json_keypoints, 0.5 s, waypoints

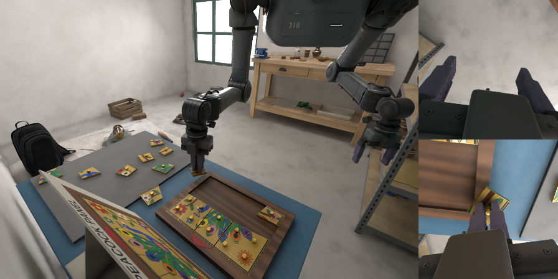R 357 -368 71, 0 0 -100, -23 -97 0, 11. L 200 276 52, 0 0 -100, 0 -100 0, 94. Base. Camera 902 -251 496, -86 -12 -49, -14 99 0
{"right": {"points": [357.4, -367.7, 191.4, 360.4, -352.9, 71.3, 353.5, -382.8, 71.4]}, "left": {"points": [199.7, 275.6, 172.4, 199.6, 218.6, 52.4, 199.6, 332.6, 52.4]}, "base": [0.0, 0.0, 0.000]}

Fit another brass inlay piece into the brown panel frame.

{"right": {"points": [411.0, -267.6, 193.8, 417.6, -260.1, 73.8, 403.3, -274.2, 73.8]}, "left": {"points": [199.8, 275.6, 172.5, 199.8, 218.6, 52.5, 199.8, 332.6, 52.5]}, "base": [0.0, -0.2, 0.000]}
